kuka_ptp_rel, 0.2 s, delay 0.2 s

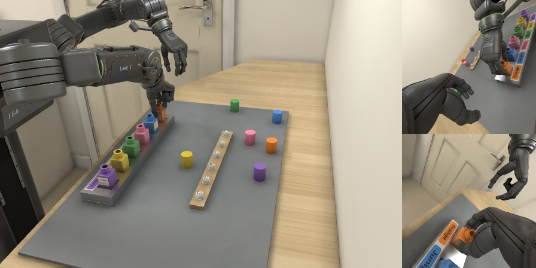R joints 105 8 -106 95 112 -39 -12, 419 149 65, -1 0 -100, -1 100 0, 25, tips 13 20 105, 20 57 105, 5 57 105, -8 35 47, -18 35 43. L joints 139 87 -124 129 92 -65 15, 419 289 136, 0 0 -100, -88 48 0, 32, tips 13 -17 104, 20 -61 105, 5 -61 105, -8 -34 55, -18 -32 50. Torso joints 575. Base. Camera 786 -661 499, -25 83 -51, 96 27 -3

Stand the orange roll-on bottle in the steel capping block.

R: PTP_REL {A1 -0.08, A2 -0.01, A3 0.16, A4 -0.19, A5 0.15, A6 -0.11, A7 -0.04}
R: GRIP(29.9)
R: SET_thumb({thumb_x 0.1, thumb_y -2.1, thumb_z 0.2})
R: SET_index({index_x 0.2, index_y 2.1, index_z 0.0})
R: SET_middle({middle_x 0.1, middle_y 2.0, middle_z 0.2})
L: PTP_REL {A1 -0.20, A2 -0.29, A3 -0.13, A4 -0.18, A5 -0.10, A6 0.34, A7 0.06}
L: GRIP(28.5)
L: SET_thumb({thumb_x -0.1, thumb_y -2.3, thumb_z 0.0})
L: SET_index({index_x 0.0, index_y 2.1, index_z 0.5})
L: SET_middle({middle_x 0.0, middle_y 1.3, middle_z 0.3})
